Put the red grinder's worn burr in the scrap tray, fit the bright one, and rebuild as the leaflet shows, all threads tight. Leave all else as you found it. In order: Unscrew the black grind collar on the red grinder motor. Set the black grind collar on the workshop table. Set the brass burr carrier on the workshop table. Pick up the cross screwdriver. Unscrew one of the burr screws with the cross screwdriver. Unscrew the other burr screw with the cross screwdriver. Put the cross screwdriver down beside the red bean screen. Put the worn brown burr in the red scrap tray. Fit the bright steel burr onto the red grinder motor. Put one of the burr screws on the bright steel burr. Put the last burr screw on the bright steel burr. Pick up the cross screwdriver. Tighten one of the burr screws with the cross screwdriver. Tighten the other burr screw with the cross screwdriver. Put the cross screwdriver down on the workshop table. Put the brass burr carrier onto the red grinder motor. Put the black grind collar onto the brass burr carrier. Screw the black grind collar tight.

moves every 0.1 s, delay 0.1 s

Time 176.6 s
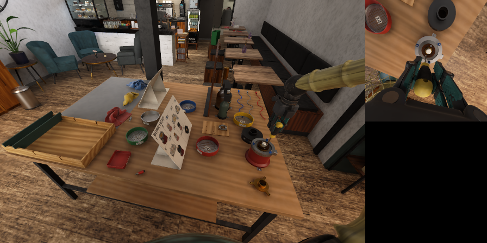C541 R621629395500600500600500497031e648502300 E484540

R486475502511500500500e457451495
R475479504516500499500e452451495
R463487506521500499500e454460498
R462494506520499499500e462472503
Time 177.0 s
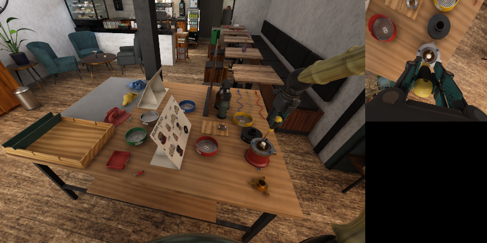C541 R616621396499599512600501497031e630484297 E484540

R472499504513499499500e477487506
R482503503509500500500e486495508
R490506504508500501500e482494511
R493508504507499501500e468489516
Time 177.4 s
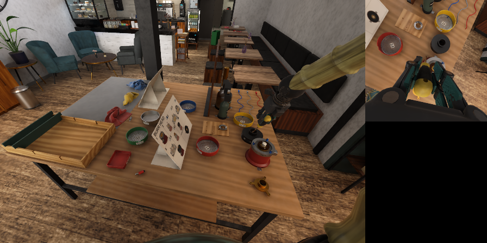C541 R605618399501593537600499498031e619474300 E484540

R490507504507500501500e448486522
R483504503508500500500e425484530
R480504501507500499500e411489537
R479506500506499499500e414500539
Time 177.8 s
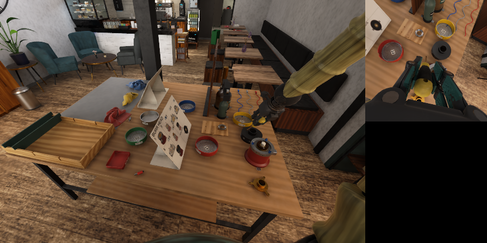C541 R598622400499589546600502499031e591468309 E484540

R482508500506499499500e429510536
R487509501506500500500e447515531
R494511503506500500500e457516527
R497514504506500501500e462517523
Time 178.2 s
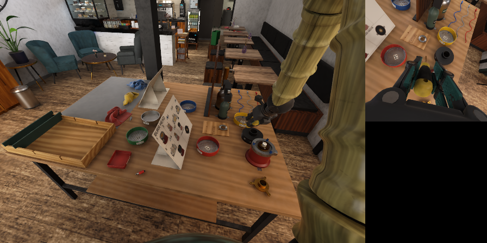C541 R594624402500583555600500500031e563470324 E484540

R492512504506500500500e465517520
R484511502507500499500e464520521
R478521501510500499500e456535533
R477535503512500499500
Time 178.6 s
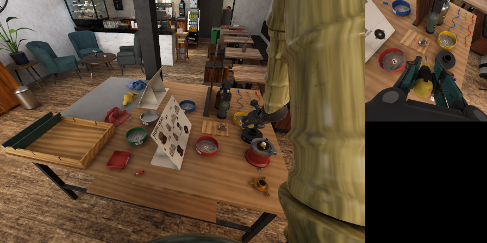C541 R588631403499578562600501500031e544478333 E484540

R481548505512500500500
R485556505512499500500e475568548
R487559503511499500500e487572546
R490559500509500500500e493572541
